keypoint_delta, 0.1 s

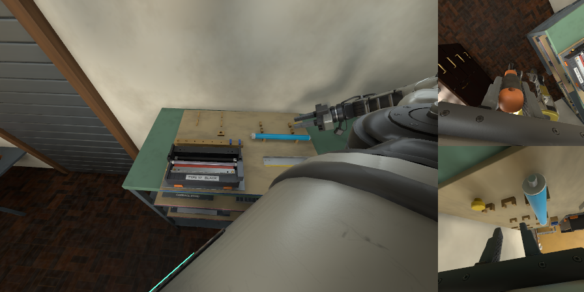R 341 432 478, -76 58 29, -30 8 -95, 32. L -379 132 7, 0 100 0, 79 0 61, 33. Base. Head -38 51. Camera 502, 0 78 63, 100 0 0

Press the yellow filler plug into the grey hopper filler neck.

R529511506505486521491481526 L500500500474500480525500520 B500500500
